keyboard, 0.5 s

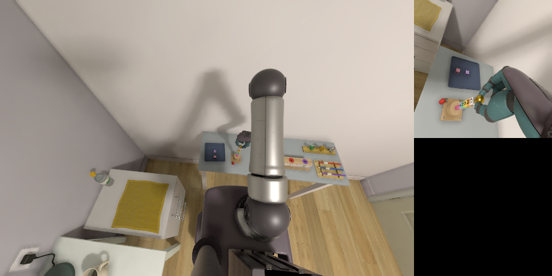R 209 809 434, 0 100 0, -89 0 46, 5, tips 15 32 124, 16 61 125, 7 44 65, -9 40 58, -21 40 53. Base. Head 5 59. Camera 998, 0 85 52, 100 0 0

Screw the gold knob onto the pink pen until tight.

> e54 x5 middle 0 1 -2 ring -1 1 -1 little 0 0 -1
